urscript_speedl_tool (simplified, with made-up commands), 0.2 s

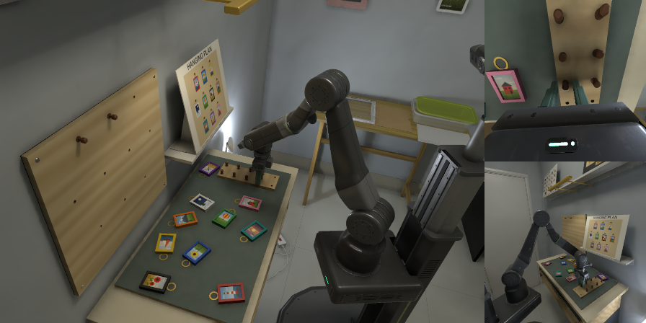R 123 908 1125, 1 100 0, 30 0 95, 29. Base. Camera 953, 3 59 81, 100 -6 0

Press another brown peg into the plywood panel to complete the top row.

speedl(in_tool([0.003, 0.000, 0.010, 0.00, 0.00, 0.00]), a=5)
rq_move(187)
set_base([0.000, 0.000, 0.00])
